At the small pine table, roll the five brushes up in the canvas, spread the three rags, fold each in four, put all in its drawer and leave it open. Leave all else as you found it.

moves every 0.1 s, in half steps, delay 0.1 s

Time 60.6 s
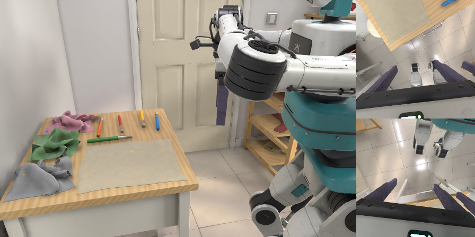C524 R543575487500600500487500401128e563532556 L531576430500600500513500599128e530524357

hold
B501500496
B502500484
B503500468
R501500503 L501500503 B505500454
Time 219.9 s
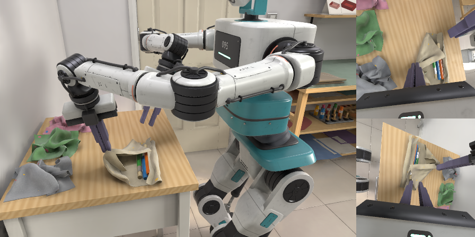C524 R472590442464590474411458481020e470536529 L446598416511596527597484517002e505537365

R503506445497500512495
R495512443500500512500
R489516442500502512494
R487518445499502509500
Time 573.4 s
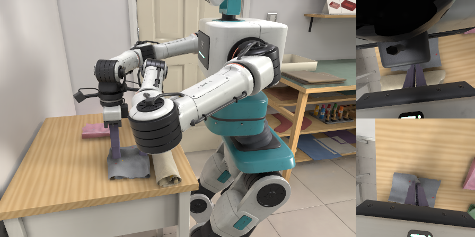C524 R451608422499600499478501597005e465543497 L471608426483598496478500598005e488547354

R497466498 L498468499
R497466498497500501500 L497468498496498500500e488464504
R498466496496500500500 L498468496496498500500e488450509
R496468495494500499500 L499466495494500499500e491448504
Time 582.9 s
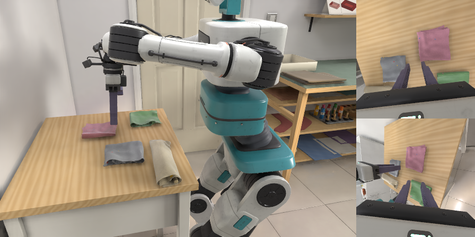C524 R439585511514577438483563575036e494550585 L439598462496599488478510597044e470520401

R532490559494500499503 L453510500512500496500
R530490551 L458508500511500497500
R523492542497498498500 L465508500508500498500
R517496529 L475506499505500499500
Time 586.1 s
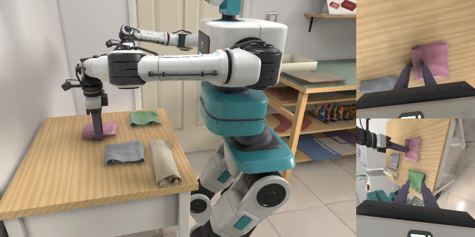C524 R447582527514574435484567572039e508545594 L425614464498600509479491597035e469533398

L501500498500500500505
hold
hold
L500500500500500500495
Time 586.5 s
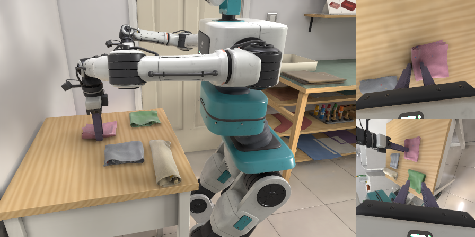C524 R447582527514574435484567572039e508545594 L426614464498600509479491597031e469533397

L499500502
L499500502500500500496
hold
L500500500500500500497
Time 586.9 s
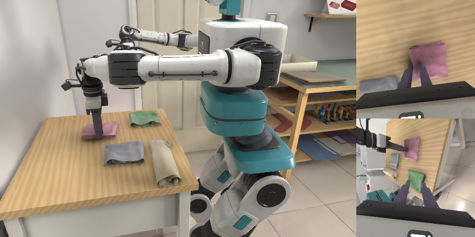C524 R447582527514574435484567572039e508545594 L425614464498600509479491597022e469533397

hold
L500500500500500500496
L499500502
L499502502500500500496
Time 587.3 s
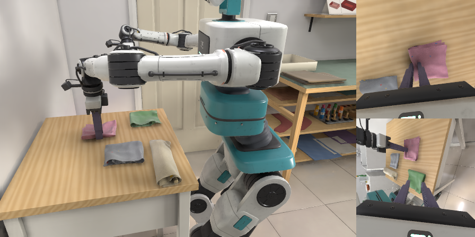C524 R447582527514574435484567572039e508545594 L425614464498600509479491597015e469533397

L501502503
L501502503500500500497
hold
hold
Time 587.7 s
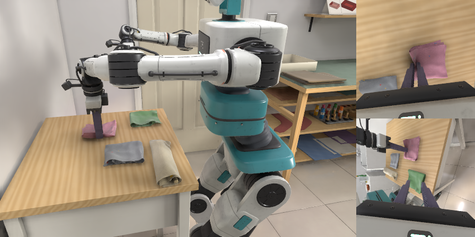C524 R447582527514574435484567572039e508545594 L425613465498600509479491597010e469533398

hold
L500502500500500500497
L499502502
R500500500
hold
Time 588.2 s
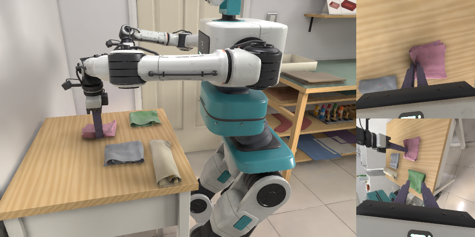C524 R447582527514574435484567572039e508545594 L425613465498600509479491597008e469533398

L499502502
hold
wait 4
L499496502
L499488502
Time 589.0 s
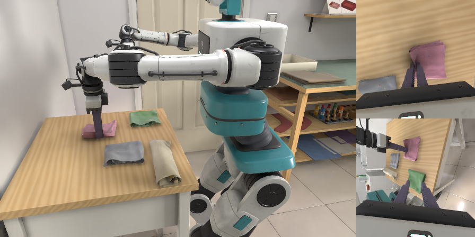C524 R447582527514574435484567572039e508545594 L425613465498600509479491597008e469533398

L498478503
L500470504
L499466506
L499464506
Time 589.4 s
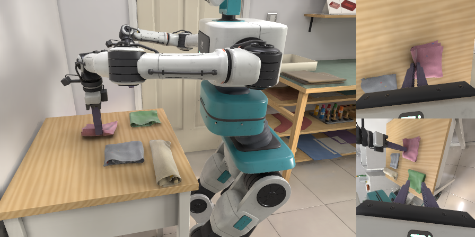C524 R447582527514574435484567572039e508545594 L425609466498600509479491597008e469531399

L499464509498500499500
L497466512
L497466517498500499500
L496464519496500500500
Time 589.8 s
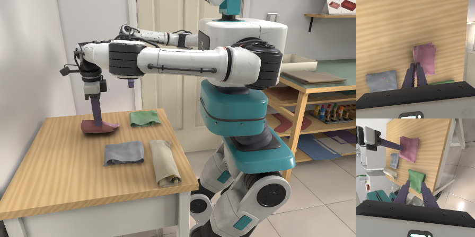C524 R447582527514574435484567572039e508545594 L425602467498600508479492597008e469527401

L496462521496500500500
L496462519496500500500
L496462514496500500500
L496462514
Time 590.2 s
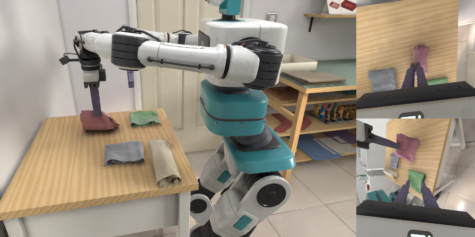C524 R447582527514574435484567572039e508545594 L424594471499600506478494597008e470524408

L500460512496500500500
L505456508
L508454507497500498500e510472515
L509456505e507468519
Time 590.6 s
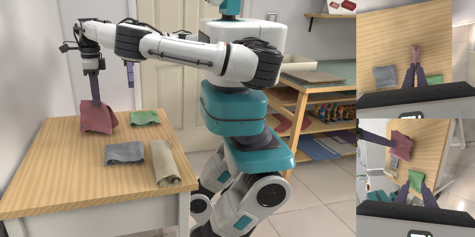C524 R447582527514574435484567572039e508545594 L424584474499600502478498598008e471520414

L509464505497500501500e505476515
L505476503497500501500
L502490501
L500496500
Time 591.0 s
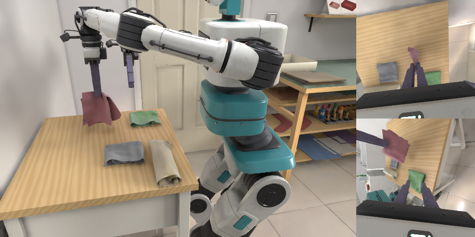C524 R447582527514574435484567572039e508545594 L425576475500600500478500598008e472515417

hold
L500500500
hold
hold
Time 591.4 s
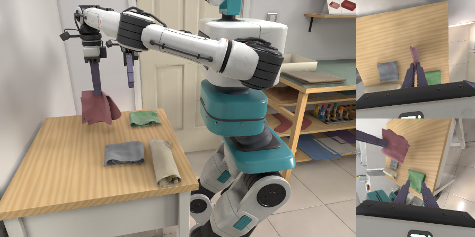C524 R447582527514574435484567572039e508545594 L426576475500600500478500598008e472514417

hold
hold
hold
hold
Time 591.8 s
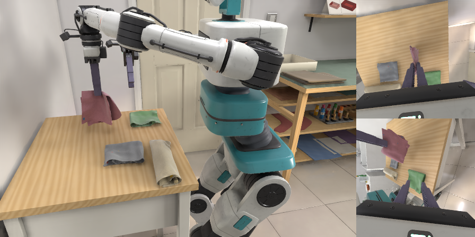C524 R447582527514574435484567572039e508545594 L425576475500600500478500598008e472514417

hold
hold
hold
hold
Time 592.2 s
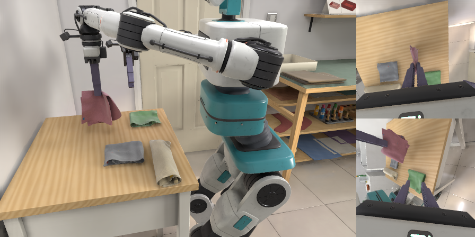C524 R447582527514574435484567572039e508545594 L426576475500600500478500598008e472514417

hold
hold
hold
hold
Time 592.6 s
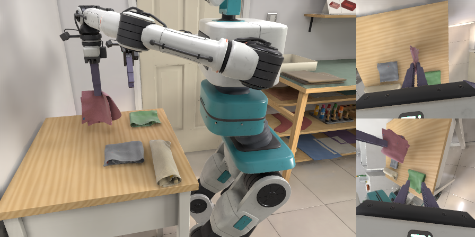C524 R447582527514574435484567572039e508545594 L426576475500600500478500598008e472514417

hold
B494500503
B482500507
B467500513
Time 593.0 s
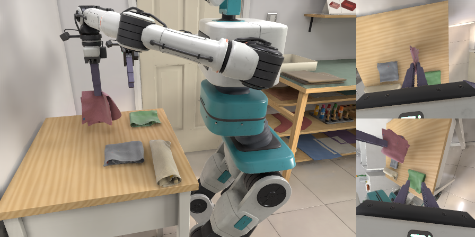C524 R447582527515574435484567572039e508545594 L426576475500600500478500598008e473514417

B455499518
B447499522
B442499524
R501500498 B441499524
